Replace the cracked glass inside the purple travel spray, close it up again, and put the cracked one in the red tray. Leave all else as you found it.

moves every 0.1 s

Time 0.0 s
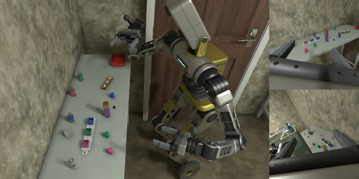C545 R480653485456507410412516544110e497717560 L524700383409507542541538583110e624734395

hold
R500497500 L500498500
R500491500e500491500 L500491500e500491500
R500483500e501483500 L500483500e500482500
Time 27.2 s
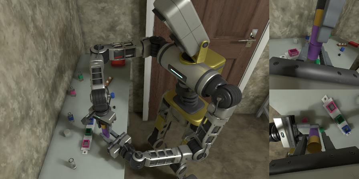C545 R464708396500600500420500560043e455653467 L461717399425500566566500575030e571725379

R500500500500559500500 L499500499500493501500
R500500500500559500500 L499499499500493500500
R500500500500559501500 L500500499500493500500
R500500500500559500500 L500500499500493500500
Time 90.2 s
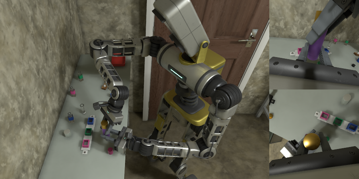C545 R463710394463589474443500582031e454650474 L460717397407500537537500593030e582729383

L500500500500500500530
hold
hold
hold
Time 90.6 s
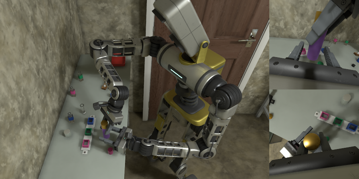C545 R463710394463589474443500582031e454650474 L460717397407500537537500593060e582729383

L505500498
L515500494
L526499490
L534496487
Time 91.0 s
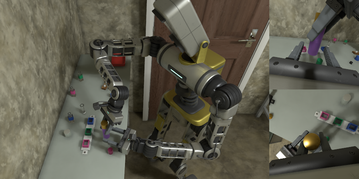C545 R463710394463589474443500582031e454650474 L467717395407500536536500593060e588729381

R499500507500502500500 L536492486
R497500520500507500500e498496513 L533486487
R496500533500512500500e497494521 L526484490
R495500542500515500500 L518487493
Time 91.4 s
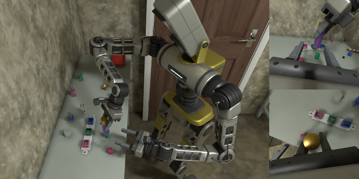C545 R462710402460589477451500587031e453649479 L481712389407500536536500593060e602727377

R495500548500517500500 L510492496
R495500550501518500500
R495500550501519500500 L500499500
R495501549500519500500
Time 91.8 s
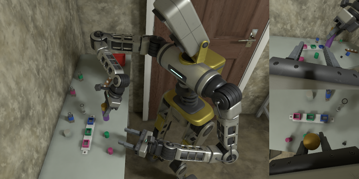C545 R459710424456589489476500597031e452649494 L484710388407500537537500593060e604726376

R495504544500518500500
R496510537501517499500e504503521
R498520526501515499500
R499529514500512500500
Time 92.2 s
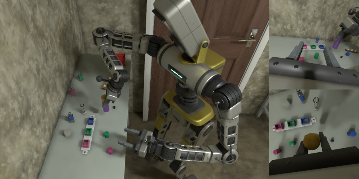C545 R458715440455589501502500600031e453652505 L484710388407500537537500593060e604726376

R500532506500508500500
R500530502500504500500
R500523500
R500514500
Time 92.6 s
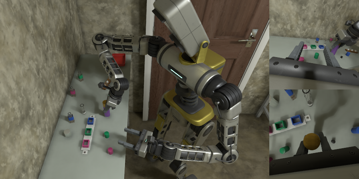C545 R457728442455589504510500599031e453659503 L483710388407500537537500593060e604726376

R500507500
hold
hold
R500501500500500500533
hold
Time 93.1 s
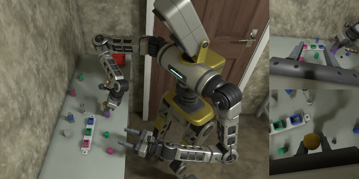C545 R457729442455589504510500599031e453660502 L484710388407500537537500593060e604726376

hold
hold
hold
hold
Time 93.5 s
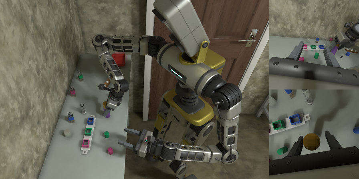C545 R457730442455589504510500599064e453660502 L483710388407500537537500593060e604726376

R501497499
R506488499
R512478499e498488496
R515470498500499500500e499482495
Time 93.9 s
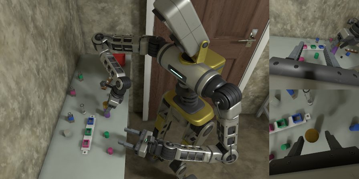C545 R460725442455589504510500600064e453657501 L483710388407500537537500593060e604726376

R515466498500498500482
R509471500501496500500
R499478501501493500500
R484488504500492501500
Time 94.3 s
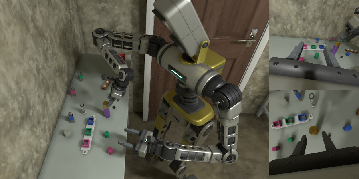C545 R463711442454589501501500600046e453651502 L484710388407500537537500593060e604726376

R471497507500492501500
R460502509500491500500
R454505510500490500500
R454506510500491501500
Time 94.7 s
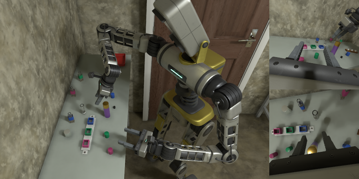C545 R445712446454589494488500599046e457652517 L484710388407500537537500593060e604726376

R457506510500491501500
R466504507500493501500
R478503505500495501500
R489501502
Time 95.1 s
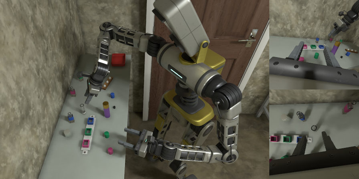C545 R432714448454588490479500598046e460654525 L483710388407500537537500593060e604726376

R497500501
hold
hold
R495511499e498499496
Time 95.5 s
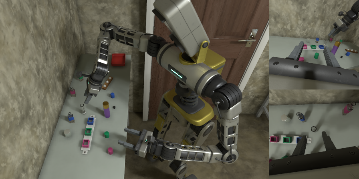C545 R431715448454588490478500598046e461654525 L484710388407500537537500593060e604726376

R489522497
R487525497
R488523498
R490520498
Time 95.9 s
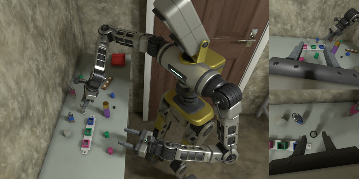C545 R426725447454588490479500598046e459656522 L483710388407500537537500593060e604726376

R492516498
R495509499
hold
hold
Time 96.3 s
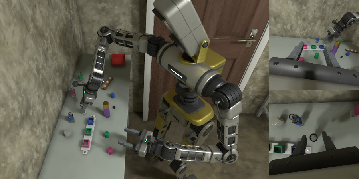C545 R424729447454588490479500598046e458657520 L484710388407500537537500593060e604726376

R501500500499500500472
R500500500
hold
hold
